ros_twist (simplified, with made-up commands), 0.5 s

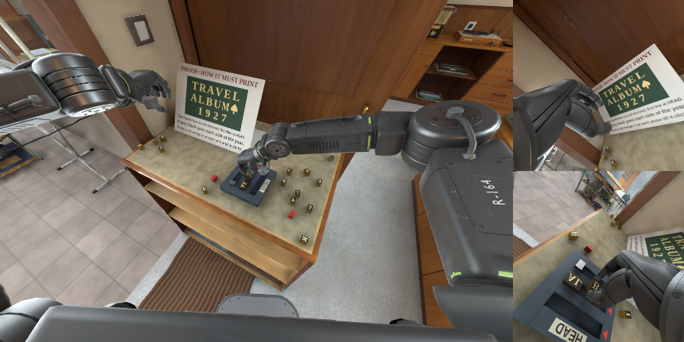R 507 55 79, 0 1 -100, 43 90 0, 9, tips 13 23 104, 13 53 105, 6 37 53, -8 35 48, -18 34 43. L 544 263 316, 47 -1 -88, -88 0 -47, 31, tips 13 -18 104, 18 -61 105, 3 -61 105, -10 -62 102, -23 -64 92. Base. Camera 131 5 539, 64 3 -76, 5 -100 0

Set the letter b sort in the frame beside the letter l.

right_twist: {linear: {x: -0.002, y: 0.005, z: -0.038}, angular: {x: -0.17, y: 0.07, z: -0.03}}
right_gripper: {position: 0.000}
right_thumb: {thumb_x: 0.000, thumb_y: 0.000, thumb_z: 0.000}
right_index: {index_x: 0.000, index_y: 0.000, index_z: 0.000}
right_middle: {middle_x: 0.000, middle_y: 0.000, middle_z: 0.000}
right_ring: {ring_x: 0.000, ring_y: 0.000, ring_z: 0.000}
right_little: {little_x: 0.000, little_y: 0.000, little_z: 0.000}
left_twist: {linear: {x: 0.000, y: 0.000, z: 0.000}, angular: {x: 0.00, y: 0.00, z: 0.00}}
left_gripper: {position: 0.031}
left_thumb: {thumb_x: 0.000, thumb_y: 0.000, thumb_z: 0.000}
left_index: {index_x: 0.000, index_y: 0.000, index_z: 0.000}
left_middle: {middle_x: 0.000, middle_y: 0.000, middle_z: 0.000}
left_ring: {ring_x: 0.000, ring_y: 0.000, ring_z: 0.000}
left_little: {little_x: 0.000, little_y: 0.000, little_z: 0.000}
cmd_vel: {linear: {x: 0.000, y: 0.000}, angular: {z: 0.000}}
